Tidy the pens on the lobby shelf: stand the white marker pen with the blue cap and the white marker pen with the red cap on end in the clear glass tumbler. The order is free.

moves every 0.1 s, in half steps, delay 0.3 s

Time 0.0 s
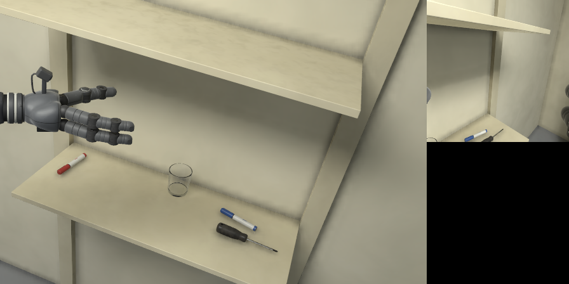C532 R462613446593507535535499406152t500408677i515590678m485590678e326699419

R498496496
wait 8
R500498496t500501500i500499500m500499500
R502508498t500509500i500491500m500491500
R504518500t500512500i500488500m500488500
R510534505t500511499i500489499m500489499
R515548510t500508499i500490499m500490499
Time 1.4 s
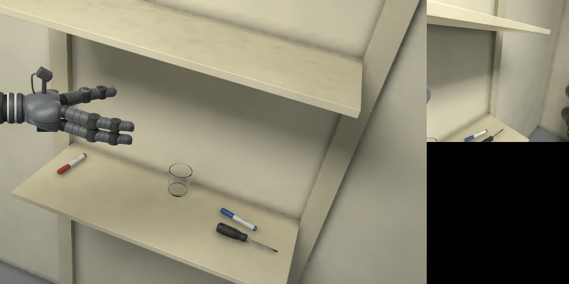C532 R462614447593507535535499406152t500411677i515587679m485587679e327699418

R522566516t500506500i500489500m500489500
R528576523t500506500i500488500m500488500
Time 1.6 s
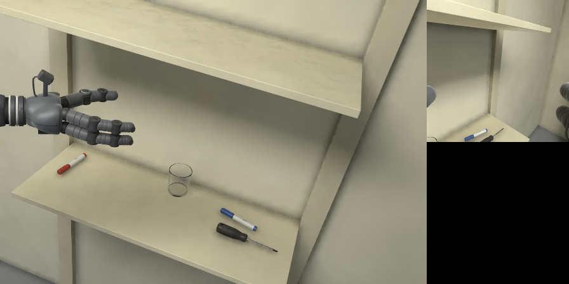C532 R463616447593507535535499406138t500419677i515579679m485579679e328703417

R535580530t500506500i500488500m500488500
R541580532t500507500i500488500m500488500
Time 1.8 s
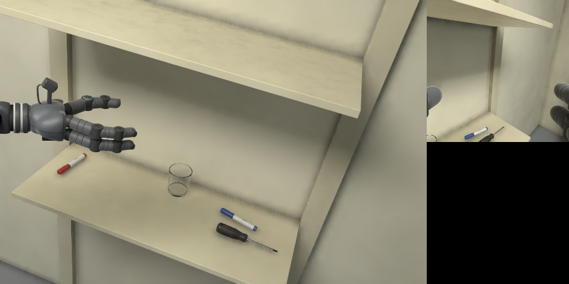C532 R465622449593507535535499406127t500424676i515573678m485573678e331711415

R543578534t500508500i500488500m500488500
R544576539t500509500i500488500m500488500
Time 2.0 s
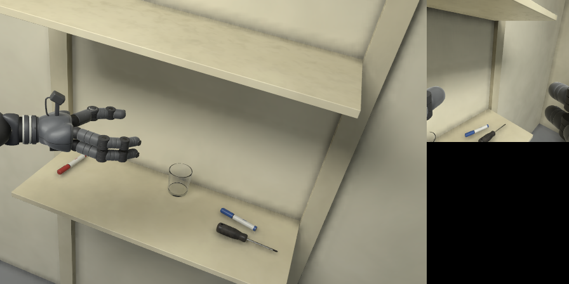C532 R468631452593507535535499406116t500427677i515566678m485566678e335720411

R548574541t500509500i500488497m500488497
R550572543498500500500t500509500i500488491m500488491
